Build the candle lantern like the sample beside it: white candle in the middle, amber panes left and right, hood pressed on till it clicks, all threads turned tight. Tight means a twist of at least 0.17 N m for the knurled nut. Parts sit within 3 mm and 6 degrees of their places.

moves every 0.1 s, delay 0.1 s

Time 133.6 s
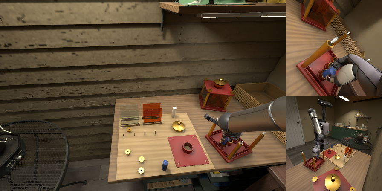C537 R595632339499600501592500540013t512524605i521549606m505549605r492536547e568532278

Rt500499500i500501500m500501500
Rt500498500i500502500m500502500
Rt500497500i500503500m500503500
R500498499500501500500t500496500i500503500m500504500
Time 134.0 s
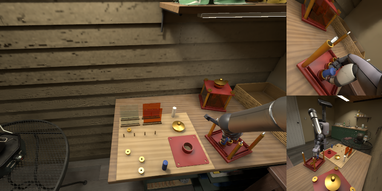C537 R595632338499600501591500541017t512522605i521551606m505550605r492536547e568532278

Rt500494500i500509500m500509500r500499502
Rt500497500i499508500r500499504
R499499500t500499500r500499504
Rt501501500r500499505
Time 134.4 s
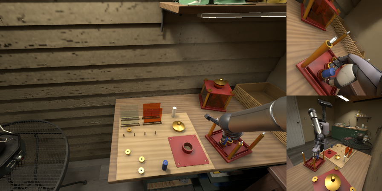C537 R595632338499600501592501540029t512517605i521560606m505559605r492535550e569532278

Rr500499504
R499496499r500499503
R499490499r500500502
R498479499500499500500t500498500i500501500m500502500
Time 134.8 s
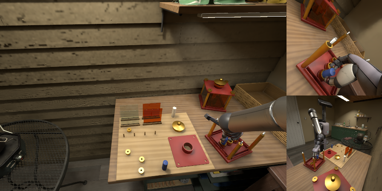C537 R595631338499600501592500540030t513518605i520561606m505560605r492534555e568531277

R497468499500498500500e504486479
R494466498500494500500e505484476
R490474496500489500500e504486477
R485485494500483500500e503489481
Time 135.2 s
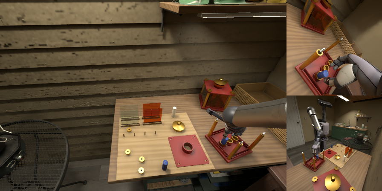C537 R594621338499600501589501545033t513516605i520562606m505562605r492534555e569527270

R482493494500479500500e502491483
R480497493500477500500e503493484
R479499493500476500500e504494485
R478499492500476500500e506495485
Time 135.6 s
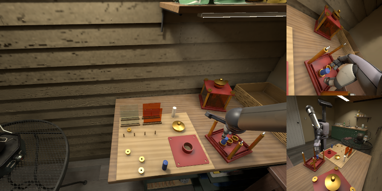C537 R589619336499600501577500564033t513516605i520562606m505562605r492534555e570524266

R479499492500476500500
R479500493500476500500
R479500494500475500500
R479500495500475500500
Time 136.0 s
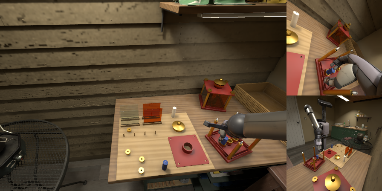C537 R581619334499600501553500585033t513516605i520562606m505562605r492534555e572523260

R481500497500476500500
R482500498500476500500
R482501499500476500500
R482501499500476500500
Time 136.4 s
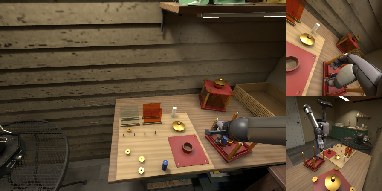C537 R575620333499600500527500596033t513516605i520562606m505562605r492534555e574523258

R481501499500476500500
R481500498500476500500
R481500496500476500500
R481500495500476500500
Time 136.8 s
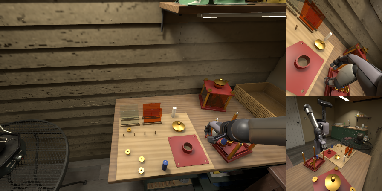C537 R569620333499600500499500600033t513516605i520562606m505562605r492534555e571522259

R480501494500476500500
R479501493500475500500
R479500493500475500500e495499504
R478500492500476500500
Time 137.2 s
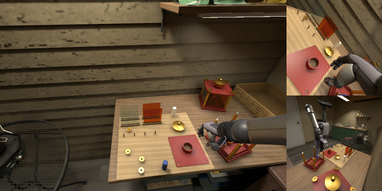C537 R563620331499600500474500597033t513516605i520562606m505562605r492534555e569521261

R478500491500476500500
R478501490500476500500
R477501489500476500500
R477500489500476500500
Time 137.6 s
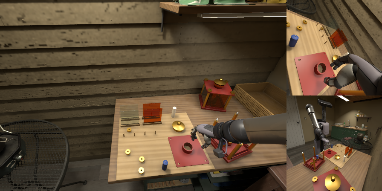C537 R556621328500600500448500586033t513516605i520562606m505562605r492534555e568521262

R476500489500476501500e497501504
R477500488500476501500e498501505
R477500488500476500500e498502505
R477500487500475500500e492500507
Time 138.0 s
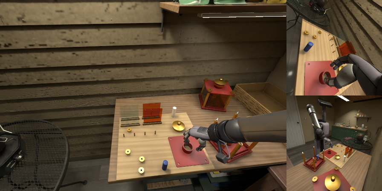C537 R549621324499600500427499568033t513516605i520562606m505562605r492534555e566521263

R476500487500475500500e486499510
R477500488500476500500e485499511
R477500489500476500500
R478501490499476500500e483500513
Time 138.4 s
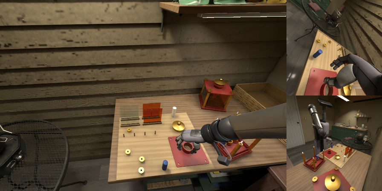C537 R540621320500600500409500541033t513516605i520562606m505562605r492534555e562520267

R479501491500476500500e481501513
R479501492500476500500e483502513
R478500492500476500500e485502512
R479500492500476500500e480502513
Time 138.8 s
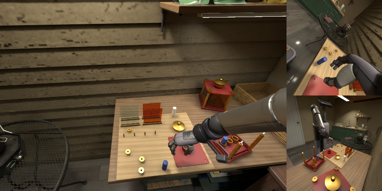C537 R534622317500600500401500517033t513516605i520562606m505562605r492534555e557520270

R479500493500476500500e478502512
R479501493500476500500e479503512
R479500493500476500500e476503511
R480501493500477500500e475503511
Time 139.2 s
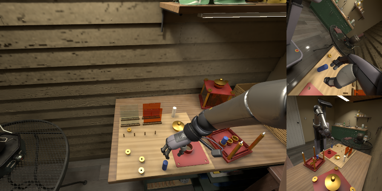C537 R526622315500600500401500485033t513516605i520562606m505562605r492534555e549521275

R482503493500480500500e479504510
R486507495500485500500e488506510
R492511496500491501500e495508510
R496511498e499507508
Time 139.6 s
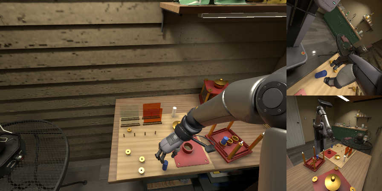C537 R522623313500600500405500467033t513516605i520562606m505562605r492534555e544522277

R499508499500498500500e500505506
R499504500
hold
hold
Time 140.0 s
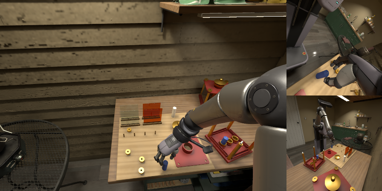C537 R521626313500600500406500465033t513516605i520562606m505562605r492534555e543524280

hold
R499503499
R499507499
R499514499
R499518499
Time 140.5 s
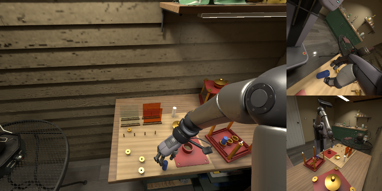C537 R521628313500600500406500465033t513516605i520562606m505562605r492534555e544525281

R499518499
R499514499t500506500i500493500m500496500
R499509499m500495500
R499505499t500506500i500492499m500495500
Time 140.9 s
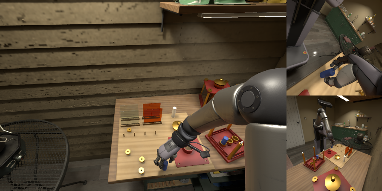C537 R521633313500600500406500465028t513519605i520558606m505560605r492534555e544528284

Rt500505500i500492499m500495500
R499501500t500505500i500493500m500495500
Rt500505500i500495500m500495500
Rt500500499i499500500m500495500
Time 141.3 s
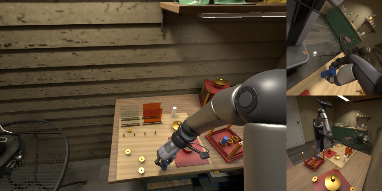C537 R521634313500600500406500465016t513524605i521551606m505554605r492534555e544529285

R499501499i499501499m500495500
Rt500506499i499496499m500499499
Rt501511498i499493499m500499499r500500499
Rt501513497m500498498r500500497
